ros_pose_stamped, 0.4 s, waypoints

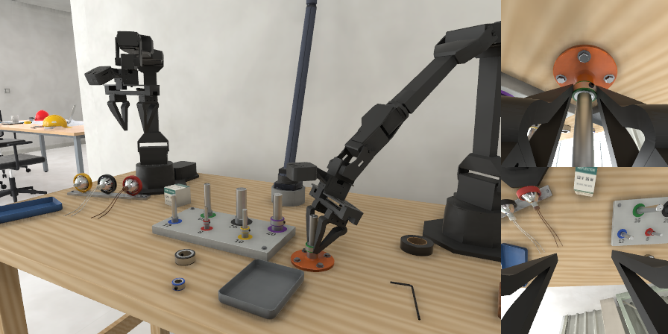R 308 -287 240, 0 -2 -100, 0 100 -2, 66. L 324 186 35, 28 -32 -90, 76 65 0, 27. Camera 929 377 326, -86 -47 -22, -48 88 -1
right_pose: {position: {x: 0.3084, y: -0.2872, z: 0.2398}, orientation: {x: 0.001, y: 1.000, z: -0.009, w: 0.001}}
right_gripper: {position: 0.0660}
left_pose: {position: {x: 0.3243, y: 0.1857, z: 0.0352}, orientation: {x: 0.411, y: 0.885, z: -0.091, w: 0.200}}
left_gripper: {position: 0.0270}

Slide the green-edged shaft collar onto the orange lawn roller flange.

left_pose: {position: {x: 0.3246, y: 0.1860, z: 0.0352}, orientation: {x: 0.410, y: 0.885, z: -0.090, w: 0.200}}
left_gripper: {position: 0.0420}
